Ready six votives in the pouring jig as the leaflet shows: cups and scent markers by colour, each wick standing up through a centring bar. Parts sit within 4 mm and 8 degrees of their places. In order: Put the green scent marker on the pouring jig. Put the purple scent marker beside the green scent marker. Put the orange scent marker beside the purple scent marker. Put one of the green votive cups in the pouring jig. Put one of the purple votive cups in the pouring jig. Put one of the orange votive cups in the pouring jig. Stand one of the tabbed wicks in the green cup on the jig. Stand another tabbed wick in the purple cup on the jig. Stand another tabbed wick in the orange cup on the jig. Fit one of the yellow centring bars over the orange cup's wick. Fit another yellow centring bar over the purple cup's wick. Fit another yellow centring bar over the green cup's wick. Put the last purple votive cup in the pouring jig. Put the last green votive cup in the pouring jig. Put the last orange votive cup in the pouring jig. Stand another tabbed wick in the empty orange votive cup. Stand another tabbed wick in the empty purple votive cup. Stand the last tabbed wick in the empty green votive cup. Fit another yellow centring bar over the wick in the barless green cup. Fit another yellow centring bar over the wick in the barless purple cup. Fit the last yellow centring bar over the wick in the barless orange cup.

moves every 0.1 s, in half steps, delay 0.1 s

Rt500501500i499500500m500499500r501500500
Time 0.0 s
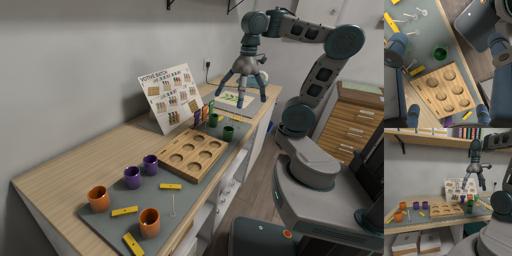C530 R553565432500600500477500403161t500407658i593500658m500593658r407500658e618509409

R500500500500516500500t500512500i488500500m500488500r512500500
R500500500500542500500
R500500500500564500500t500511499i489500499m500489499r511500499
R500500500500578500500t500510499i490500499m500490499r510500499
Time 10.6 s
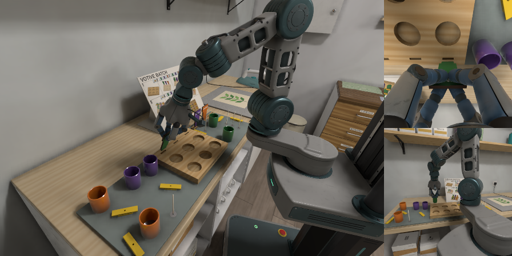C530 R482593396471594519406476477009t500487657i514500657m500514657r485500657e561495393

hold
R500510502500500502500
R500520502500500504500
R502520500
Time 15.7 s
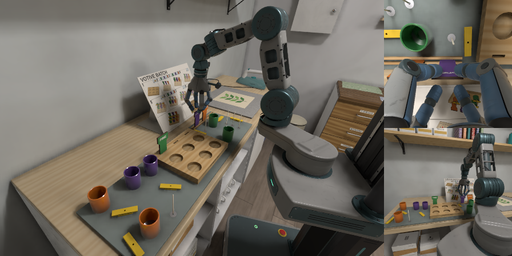C530 R512596465500600500402500479033t500475658i527500658m500527658r473500658e564500425

R500528500t500506500i494500500m500494500r506500500
R500516500t500506500
R500506500t500506500i494500500m500494500r505500500
Rt500506500i494500500m500494500r506500500
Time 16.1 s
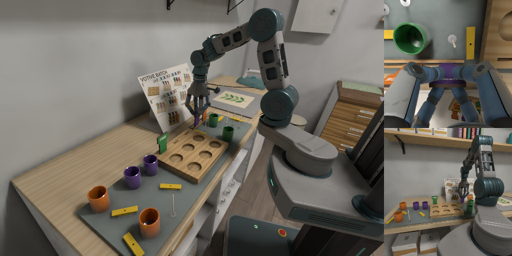C530 R512601465501600500402501479021t500482658i521500658m500521658r478500658e562501427

Rt500506500i494500500m500494500r506500500
Rt500506500i494500500m500494500r506500500
Rt500501499i494500499m500499499r500500499
Rt500504497i496500497m500495497r505500497
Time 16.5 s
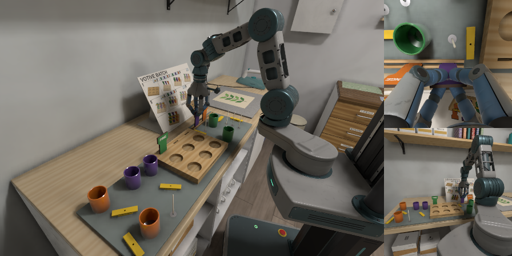C530 R512601465500600500402500479011t500487659i515500658m500516659r483500659e562501427

Rt500508496i491500495m500489494r512500494
Rt500511494i486500492m500483491r517500491
Ri486500492
R500490500r516500492
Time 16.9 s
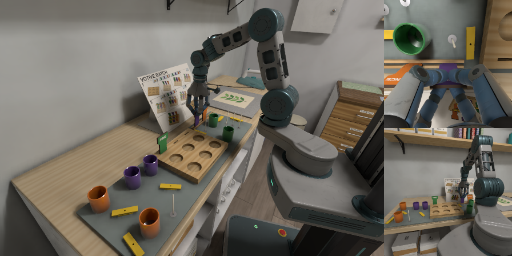C530 R512601465500600500402500479008t500488657i513500657m500515657r484500657e562501427

R500472500t500510495
R495454486i487500493
R486444459
R475454431
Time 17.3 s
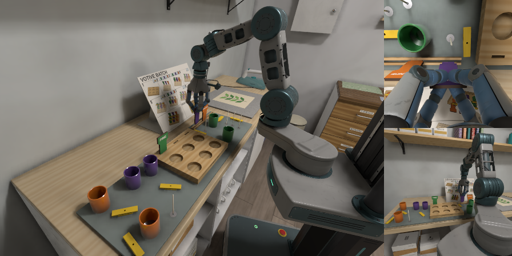C530 R511595463500600500402500479008t500488657i513500657m500515657r484500657e564500425

R468476410
R464492400502500502500
R465498396504500508500
R465498396509498516500e526488455
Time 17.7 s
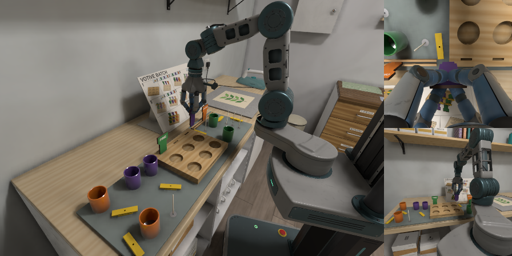C530 R504590444499600502402499479008t500488657i513500657m500515657r484500657e565497415

R466498400515498525500
R470498407517500529500
R472500407517500529500
R475506423515500523500
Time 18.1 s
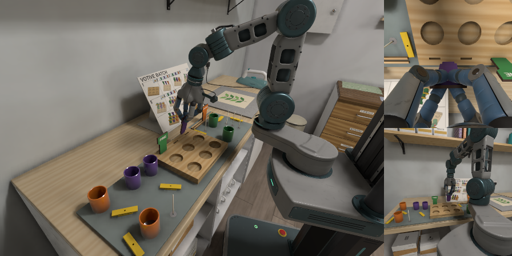C530 R497590424481597512404484478008t500488657i513500657m500515657r484500657e572495405

R482516447509500516500
R491516472506500508500
hold
R500502498
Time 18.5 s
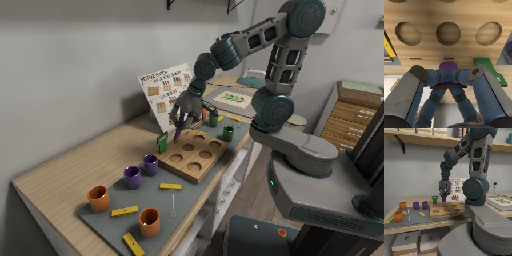C530 R494592414472594519406476477008t500488657i513500657m500515657r484500657e574495401

Rm499484492
Rm499484492
R500500500i488500494m499484492
R500510500500502502500m499484492
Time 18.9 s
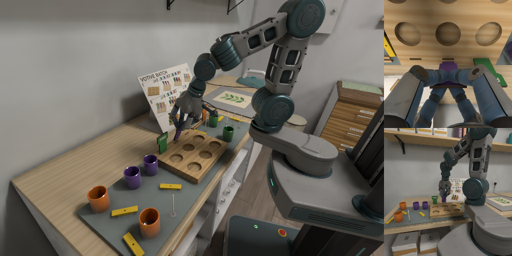C530 R494592414472594519406476477008t500488657i513500657m500515657r484500657e574495400

R500520502500504504500m498484492
R500520502500504504500m498484491
R500514500m498484491
R500506500500500498500m498484491
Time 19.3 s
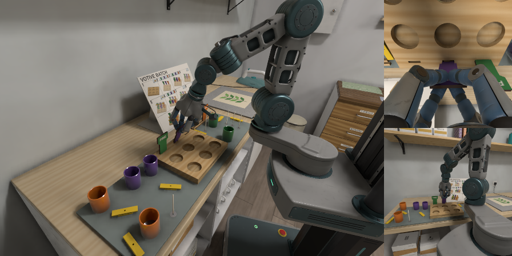C530 R494596415470593519406474479008t500488657i513500657m500515657r484500657e573495400

R500502500498500496500m498485491
R496498504492500490500m498485492
R490496508489500483500m498485492
R481496511485500475500m498485492
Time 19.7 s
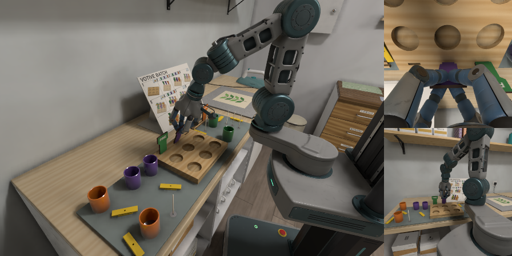C530 R493596415475595516404479479008t500488657i513500657m500515657r484500657e571495401

R477498513483500473500m498485492
R477502515483500473500m498485492
R479506515485500477500m498485492
R483508511489500483500m498485492
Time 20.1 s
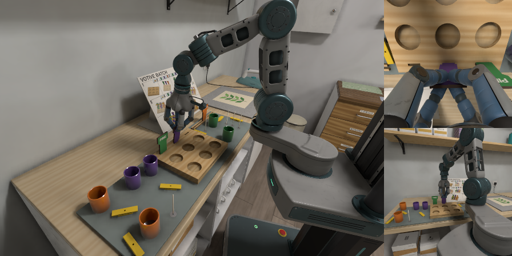C530 R489596417494600505402495481008t500488657i513500657m500515657r484500657e558496403

R490510508494500492500m498485492
R496508504m498485492
Rm498485492
Rm498485492
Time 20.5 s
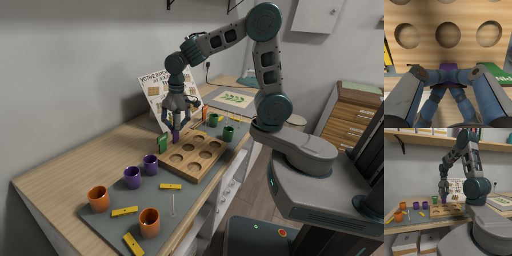C530 R488598419499600501402500481008t500488657i513500657m500515657r484500657e551499406

Rt499510495m498485492
Rt499510495m498485492
Rt500505497i494500497m499492496r508500496
R500502500t500501500i499500500m500499500r501500500
Rt500498500i502500500m500502500r498500500
Rt500496500i504500500m500504500r496500500
R500492500t500488499i511500499m500510499r490500499
R500470500t500483499i518500499m500517499r483500499
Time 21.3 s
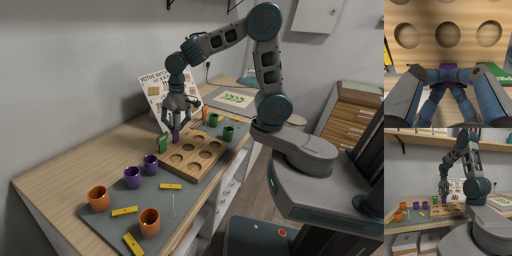C530 R488598419499600501402499481013t500486658i515500657m500517658r482500658e551499406

R509452516t500486500i514500500m500512500r488500500
R526448543t500493500i507500500m500506500r495500500
R541460572t500499501i501500501
R550482592m500499500r502500500
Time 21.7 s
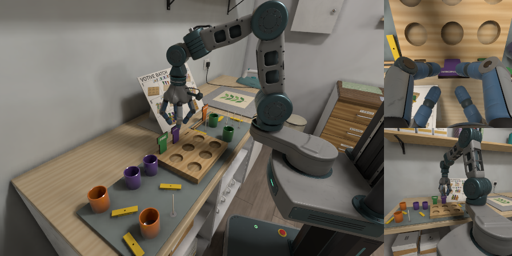C530 R490590422499600501402499481042t500470657i531500657m500531657r469500657e556497406

R554498601498498498500
R555504603
R557504603
R558504601
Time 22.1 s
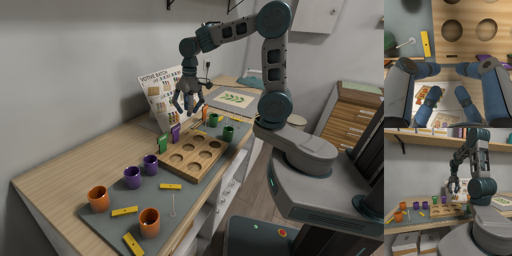C530 R501587442499600500402499480041t500470658i530500658m500530657r470500657e563497414

R556504601
R555504603500498498500
R556504601
R554504597
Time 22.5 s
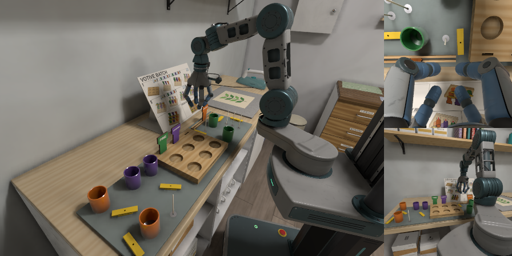C530 R513588464500600500402500480041t500470658i530500658m500530657r470500657e567498423

R544510580
R530520553
R515520529
R506510510
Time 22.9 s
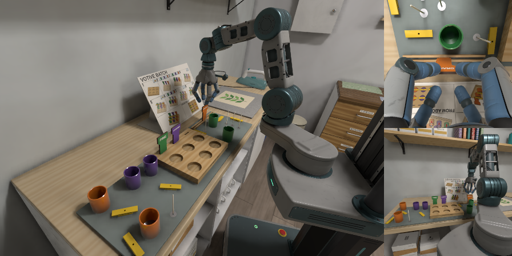C530 R522591480500600500402500479041t500470658i530500658m500530657r470500657e568500431

hold
hold
hold
R498516500t500506500i495500500m500496501r504500501
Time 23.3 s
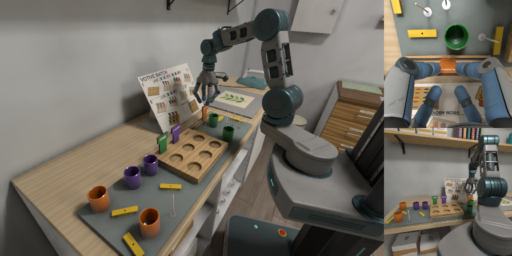C530 R523592482500600500402500479041t500470658i530500658m500530657r470500657e568501432

R498534500500498500500
R500540500t500506500i495500500m500495500r505500500
R500536500t500506500i495500500m500494500r506500500
R502526498t500506500i495500500m500494500r506500500
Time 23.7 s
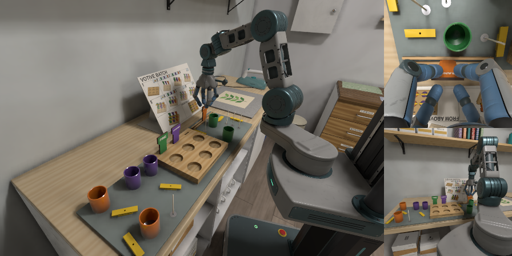C530 R523598482501600500402501478032t500476658i526500658m500526658r474500658e567502434

R500516500t500506500i495500500m500494500r505500500
R500506500t500506500i495500500m500494500r506500500
R500502500t500506500i495500500m500494500r506500500
Rt500506500i495500500m500494500r506500500
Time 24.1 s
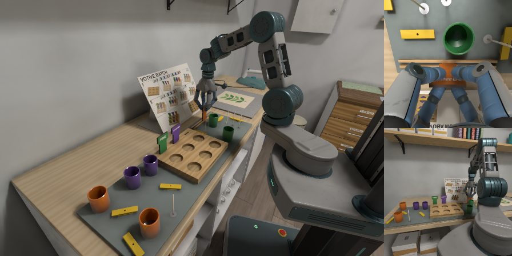C530 R523601482500600500402500478018t500483658i520500658m500519658r480500658e566503435

Rt500501500i495500500m500494500r501500500
Rt500500499i495500500m500499499r500500499
Rt500504498i498500499m500497498r503500498
Rt500508497i494500497m500492496r510500496
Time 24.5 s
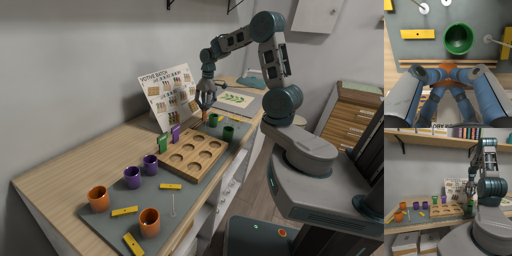C530 R523601482500600500402500478012t500485658i516500658m500516659r482500658e566503435

Rt500511495i489500493m500485493r515500493
Rt500512494i485500491m500482491r518500491
R500488500
R500470500
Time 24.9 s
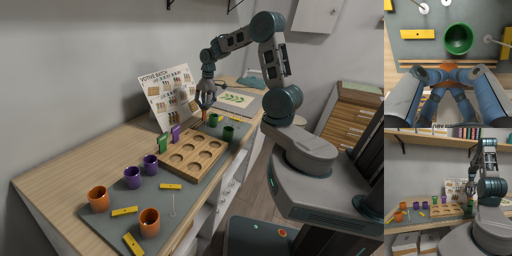C530 R523601482500600500402500478008t500487658i514500657m500514658r485500658e566503435

R500444498i487500493
R498418498e525488481
R493410480
R484418451
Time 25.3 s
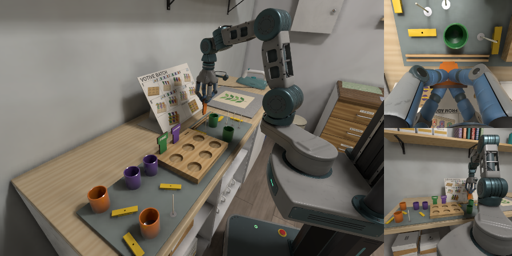C530 R523588481500600501402500479008t500488658i514500657m500514658r485500658e569501432

R471438423
R466458406
R465476398502500504500
R463492394506500510500
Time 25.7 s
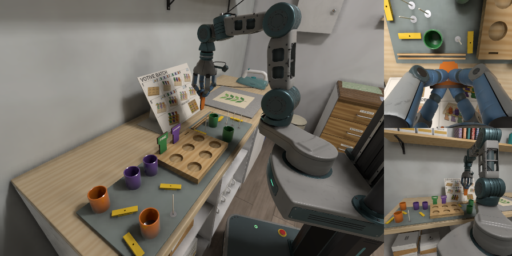C530 R517576465500600501402500479008t500488658i514500657m500514658r485500657e572497422

R465512396509500518500
R468534402515500525500
R474550409517500529500
R476558417517500529500
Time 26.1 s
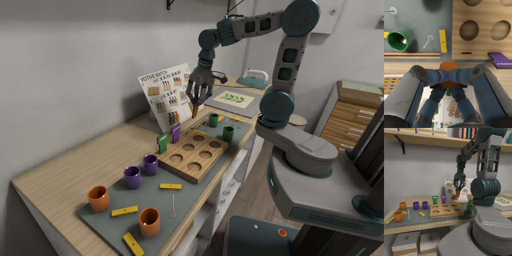C530 R509581444486598510403488478008t500488658i514500657m500514658r485500657e579495409

R481556437513500523500
R488548461507500514500
R495532480504500508500
hold
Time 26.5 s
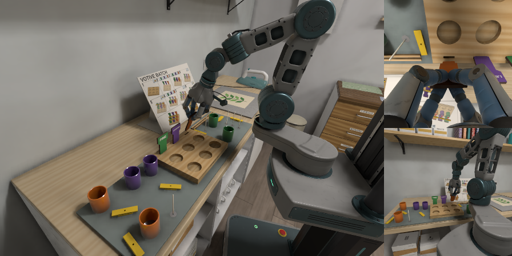C530 R505591433472594518406476477008t500488658i514500657m500514658r485500657e584495404

R500504498
hold
hold
R500510502502504502500
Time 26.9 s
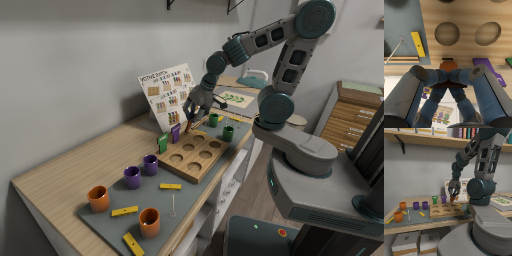C530 R505592432471594518406476477008t500488658i514500657m500514658r485500657e584495403

R500520504502506502500m499484491
R500520502502504502500m499484491
R500512500m499484491
R500504500500500498500m499484491
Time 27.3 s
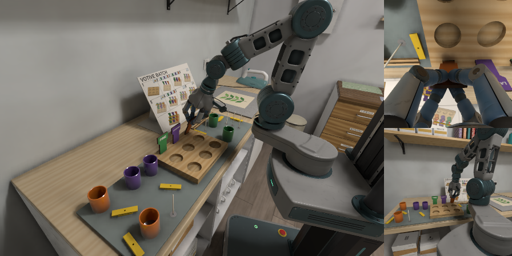C530 R505596433471593520406475479008t500488658i514500657m500514658r485500657e582495403

R500502500498500496500m499484491
R496498504492500490500m498484491
R492496508489500483500m498484491
R481496513485500477500m498484491
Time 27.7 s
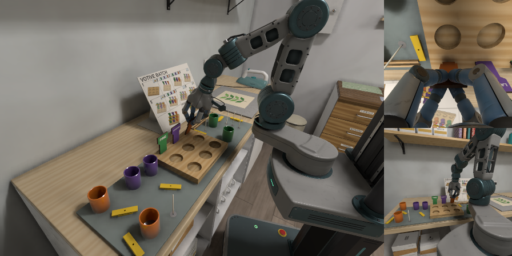C530 R505596433475595517404479480008t500488658i514500657m500514657r485500657e580495404

R477498513483500473500m498484491
R477502515483500473500i487499493m498484491
R477506513485500475500i487499493m498484491
R483510511489500483500i487499493m498484491
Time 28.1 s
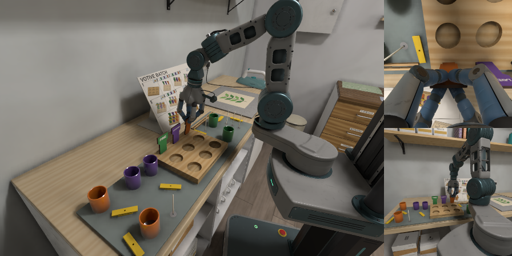C530 R501596436493600506402495481008t500488658i514500657m500514657r485500657e566496409

R490510506494500492500i487499493m498484491
R496506504i487499493m498484491
Ri487499493m498484491
Ri487499493m498484491
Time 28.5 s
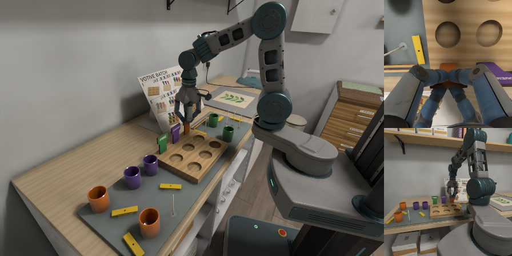C530 R499598437500600502402500482008t500488658i514500657m500514657r485500657e558498412

Ri487499493m498484491
Ri487499493m498484491r516499491
Rt500506497i493500497m499492496r508500496
R500502500t500499500i501500500m500499500r501500500
Rt500498500i502500500m500502500r498500500
Rt500496500i504500500m500504500r496500500
R500492500t500489499i511500499m500510499r490500499
R500474500t500477500i525500500m500524499r476500499
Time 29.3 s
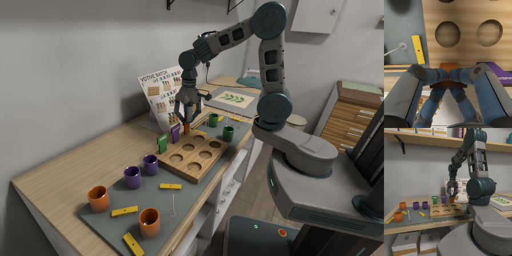C530 R499598437499600502402500482013t500485658i516500657m500516658r483500658e558498412

R512456509500498500500t500469499i533500500m500532499r468500499
R527446525500496500500t500476500i525500501r476500500
R548456546500490500500t500486500m500514500
R565480561498482500500t500495500i504500500
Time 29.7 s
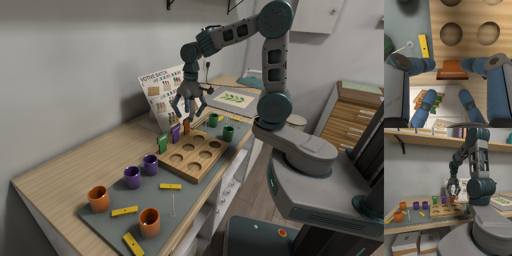C530 R502590439499600502402500480070t500455657i545500657m500545657r455500657e563496411

R575500569498476498500
R577506572498472498500
R575510571498470498500
R575516571498472498500
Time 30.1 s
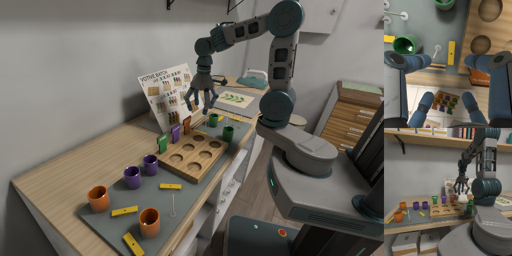C530 R516588453499600501406500465080t500451657i549500658m500549657r451500657e573496416

R571528565500476498500
R561540557500482500500
R544546540500488500500
R525544523
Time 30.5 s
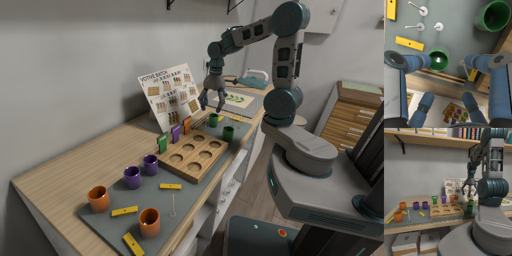C530 R530592465500600500414500450080t500450657i549500658m500549657r451500657e578496422

R508532508
hold
R500502498
hold
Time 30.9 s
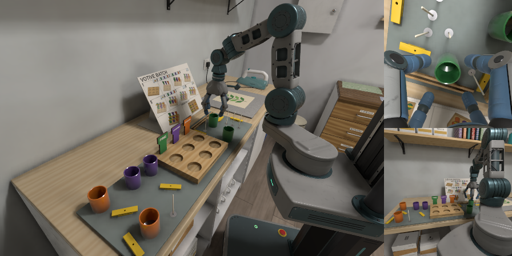C530 R534600469500600499416500446080t500450657i549500658m500549657r451500657e577497426

hold
R500520500t500505500i495500500m500495500r505500500
R500540500
R500548502t500505500i495500500m500495500r505500500
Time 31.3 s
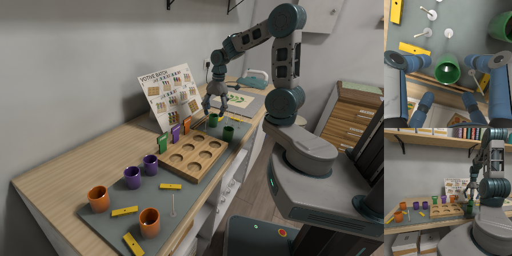C530 R534600469500600500415500447080t500451657i549500658m500549657r451500657e577497426

R500542502t500505500i495500500m500495500r505500500
R500532500t500505500i495500500m500495500r505500500
R500520500t500505500i495500500m500495500r505500500
Rt500505500i495500500m500495500r505500500
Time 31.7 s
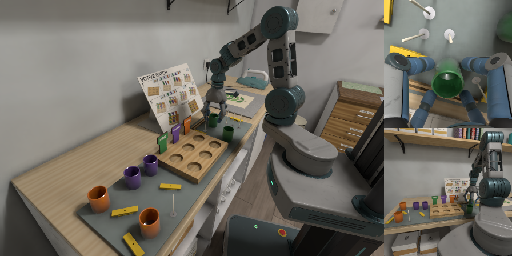C530 R534610469500600500415500447067t500457657i543500658m500543657r457500657e573499430

Rt500505500i495500500m500495500r505500500
Rt500505500i495500500m500495500r505500500
Rt500505500i495500500m500495500r505500500
Rt500505500i495500500m500495500r505500500
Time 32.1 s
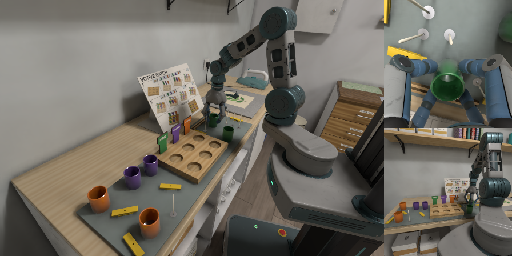C530 R534611469500600500415500447054t500464657i537500658m500537657r463500657e573499430

Rt500499500i495500500m500495500r505500500
Rt500499500i498500500m500500499r501500500
Rt500505498i494500498m500494498r506500498
Rt500510497i488500495m500488495r512500495
R500490500t500512496i484500493m500483494r516500493
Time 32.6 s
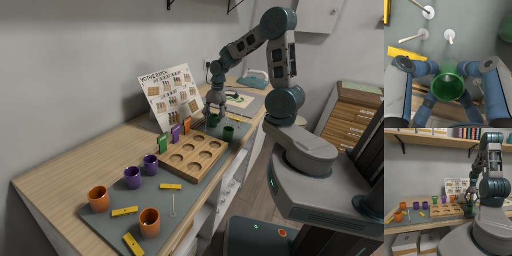C530 R534611469500600500415500447049t500466657i533500658m500534657r467500658e573499430

R500472498r516500494
R500446500i485500494
R500422500500502500500
R498406494500504500500e537486468
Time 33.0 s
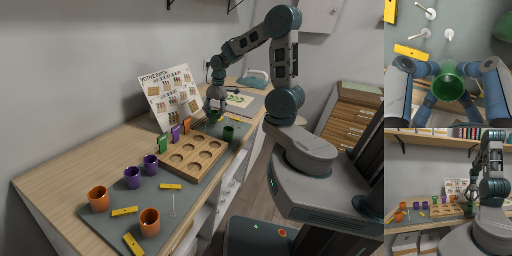C530 R534603469500600500415500447047t500468657i532500657m500533657r467500657e575498428

R491402486500506500500
R480420463500508498500
R461456434500510498500
R450484412498510498500
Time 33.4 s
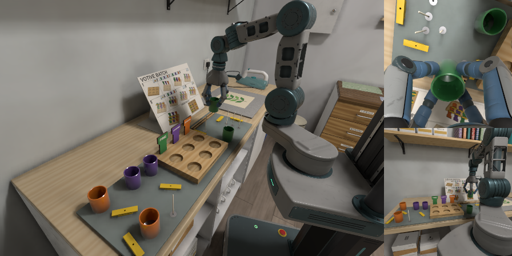C530 R531586464500600501413500451047t500468657i532500657m500533657r467500657e582495420

R446496405498512500500
R446500405498512500500
R446502405500512500500
R446504405500512500500
